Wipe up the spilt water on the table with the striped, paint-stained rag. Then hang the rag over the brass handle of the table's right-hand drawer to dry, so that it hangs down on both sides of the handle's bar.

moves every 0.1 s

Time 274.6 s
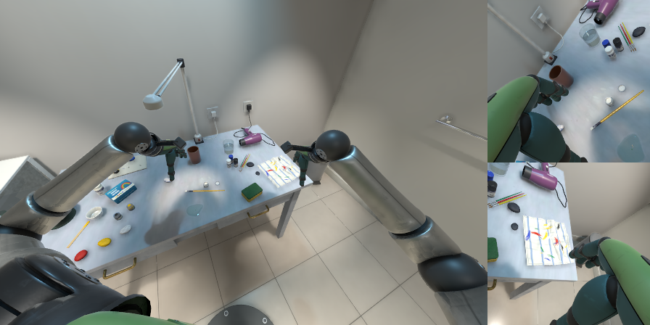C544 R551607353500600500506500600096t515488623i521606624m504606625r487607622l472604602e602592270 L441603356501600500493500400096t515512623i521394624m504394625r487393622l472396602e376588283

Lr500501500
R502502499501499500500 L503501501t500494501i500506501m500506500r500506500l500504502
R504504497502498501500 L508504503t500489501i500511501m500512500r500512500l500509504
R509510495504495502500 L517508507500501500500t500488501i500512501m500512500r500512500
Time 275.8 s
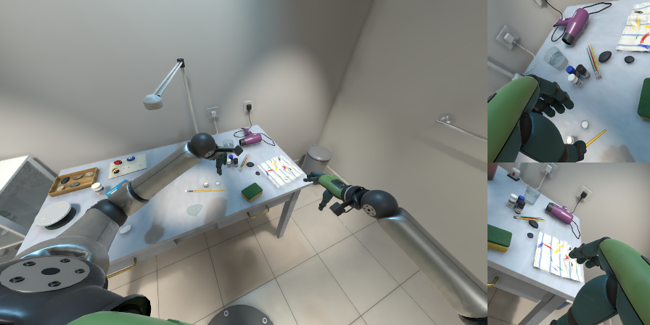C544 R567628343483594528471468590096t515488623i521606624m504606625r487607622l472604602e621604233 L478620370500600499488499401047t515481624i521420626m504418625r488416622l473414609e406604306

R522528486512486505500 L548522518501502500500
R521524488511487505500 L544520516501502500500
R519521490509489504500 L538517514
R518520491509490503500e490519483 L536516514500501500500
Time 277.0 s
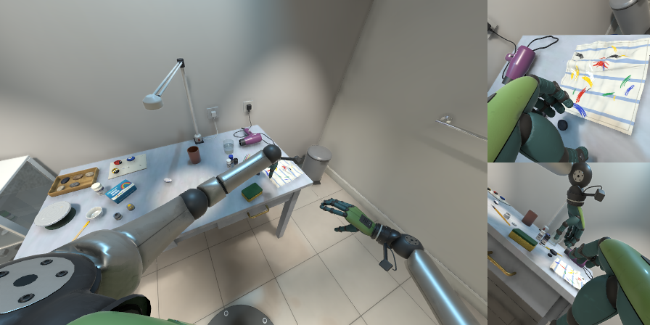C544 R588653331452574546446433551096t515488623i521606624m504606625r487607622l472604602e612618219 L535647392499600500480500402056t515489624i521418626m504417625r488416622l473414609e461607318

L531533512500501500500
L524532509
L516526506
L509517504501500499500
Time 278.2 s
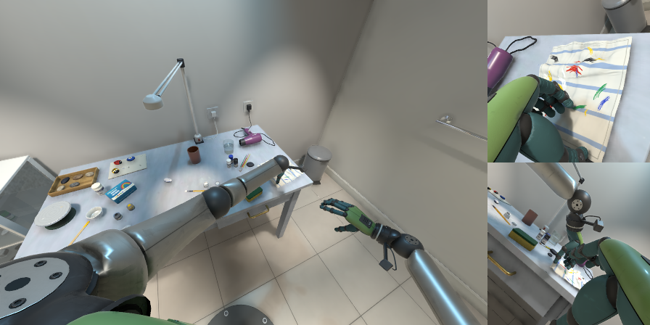C544 R588653331452574546446433551096t515488623i521606624m504606625r487607622l472604602e612617219 L548664397500600500479500402056t515489624i521418626m504417625r488416622l473414609e480602316

L501517501
L500516500500501500500
L500512500e506495501
L500507501
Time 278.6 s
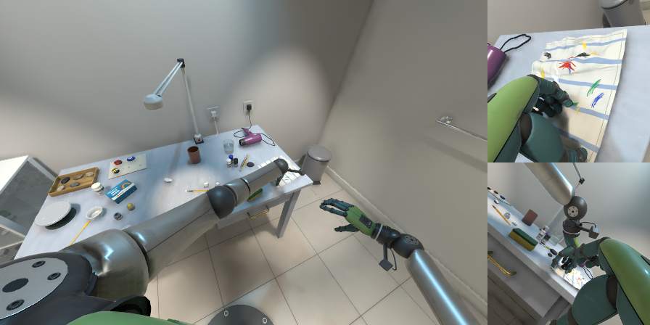C544 R588653331452574546446433551096t515488623i521606624m504606625r487607622l472604602e612617219 L548669398500600501478501402057t514490624i521418626m504418625r488416622l473414609e483600316

L499507500m500499500
Lt502498500i500498500
hold
hold
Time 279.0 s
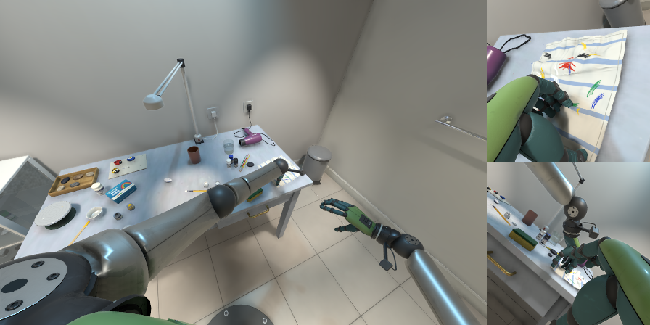C544 R588653331452574546446433551096t515488623i521606624m504606625r487607622l472604602e612617219 L548669398500600501478501402057t513491624i520419625m504418625r488416622l473414609e483600316

L498504499t502495500i501503500m500503500r500504500l500504500
L498502499t502494500i501505500m500505500r500505500l500505500
Lt501494500r500505500l500505500
Lt500495500i500505500m500505500r500505500l500505500
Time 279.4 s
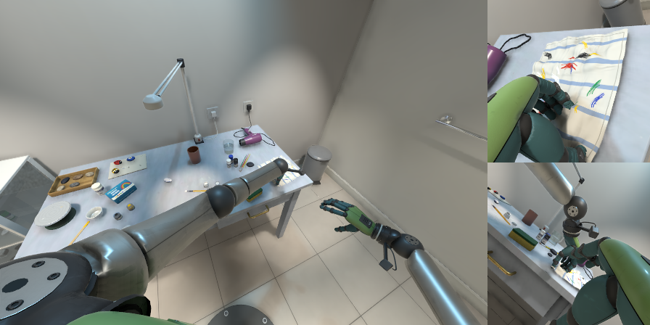C544 R588653331452574546446433551096t515488623i521606624m504606625r487607622l472604602e612617219 L548669398500600500478500402049t515486624i521422625m504422625r488421622l473420609e483600316

Lt500495500i500505500m500505500r500505500l500505500
Li500505500m500505500r500505500l500505500
Lt500496500i500505500m500505500r500505500l500505500
Lt500496500i500505500m500505500r500505500l500505500
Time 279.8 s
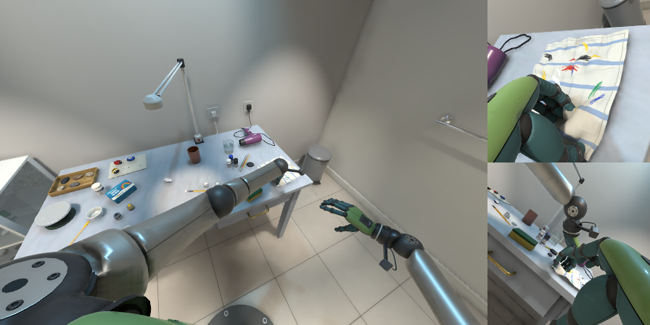C544 R588653331452574546446433551096t515488623i521606624m504606625r487607622l472604602e612617219 L548669398500600500478500402041t515483624i521426625m504428625r488427622l473426609e483600316

Lt500496500i500505500m500505500r500505500l500505500
Lt500496500i500505500m500505500r500505500l500505500
Lt500496500i500505500m500505500r500505500l500505500
Lt500496500i500506500m500505500r500505500l500505500
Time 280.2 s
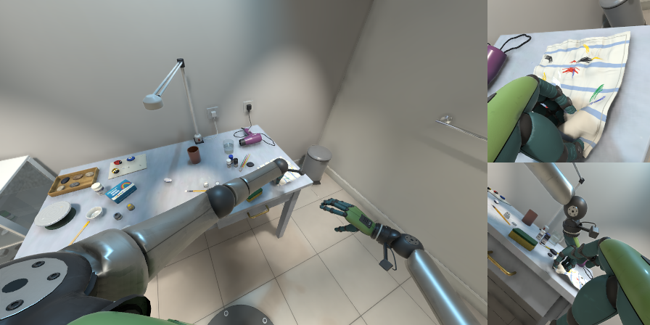C544 R588653331452574546446433551096t515488623i521606624m504606625r487607622l472604602e612617219 L548669398500600500478501402031t515479624i521432626m504434625r488433622l473432609e483600316

Lt500496500i500506500m500505500r500505500l500505500
Lt500495500i500506500m500505500r500505500l500505500
Lt500495500i500506500m500505500r500505500l500505500
Lt500495500i500506500m500505500r500505500l500505500
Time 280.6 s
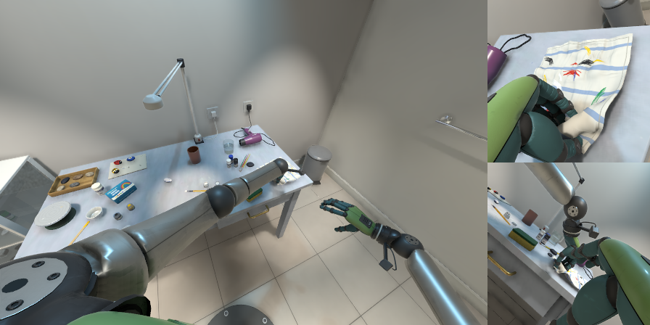C544 R588653331452574546446433551096t515488623i521606624m504606625r487607622l472604602e612617219 L548669398500600501478501402020t515475624i521438626m504440625r488439622l472438609e483600316

Lt500495500i500506500m500505500r500505500l500505500
Lt500495500i500507499m500505500r500505500l500505500
Lt500495500i500507499m500505500r500505500l500505500
Lt500495500i500506500m500505500r500505500l500505500
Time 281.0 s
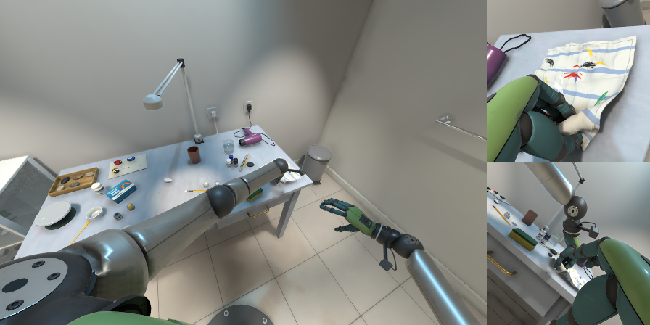C544 R588653331452574546446433551096t515488623i521606624m504606625r487607622l472604602e612617219 L548669398500600500478500402007t514469624i521447625m504447625r488446622l472445609e483600316

Lt501494500i500505500m500505500r500506500l500505500
Lt501494500i500505499m500505500r500506500l500505500
Lt500494500i500505499m500505500
Lt500494500m500503500
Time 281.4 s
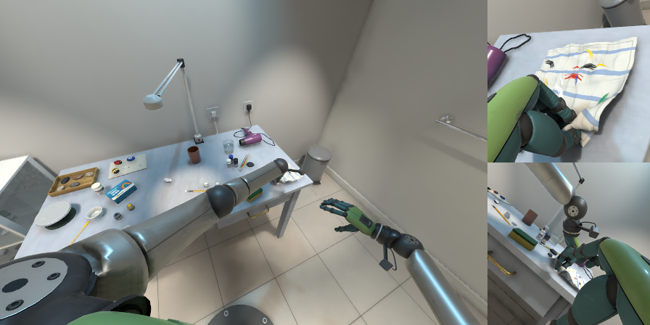C544 R588653331452574546446433551096t515488623i521606624m504606625r487607622l472604602e612617219 L548669398500600500478500402000t515465625i522451625m504452626r488452622l472450609e483600316

Lt500493499
Lt501488496i499506497m500503498
Lt504471488i497514494m501508496
Lt506458477i496522488m501512493
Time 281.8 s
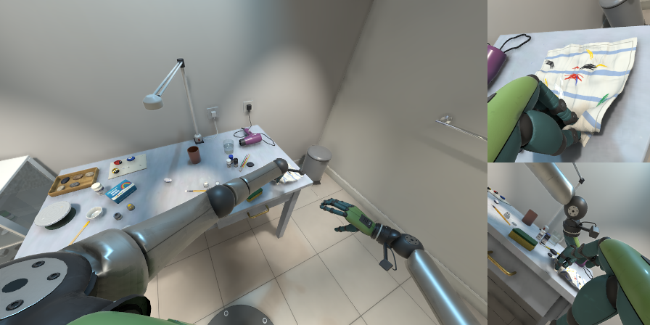C544 R588653331452574546446433551096t515488623i521606624m504606625r487607622l472604602e612617219 L548669398500600500478500402000t514464625i522453625m504453626r488453622l472451609e483600316

Lt507455473i495523487m501513492
hold
Lt507456474
L499500500
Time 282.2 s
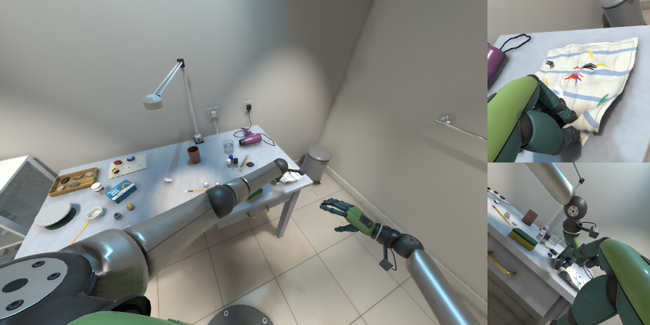C544 R588653331452574546446433551096t515488623i521606624m504606625r487607622l472604602e612617219 L548669398500600500478500402000t514462624i522452625m505453626r488453622l472451609e483600316

L500496502
L500487504
L501474507e494491509
L501464510
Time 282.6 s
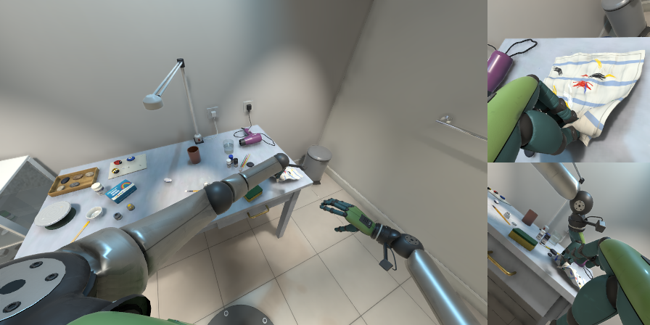C544 R588653331452574546446433551096t515488623i521606624m504606625r487607622l472604602e612617219 L548661400500600500478500402000t514462624i522452625m505453626r488453622l472451609e481598318

L502457512
L502452511500499500500
L500450510
L498449507
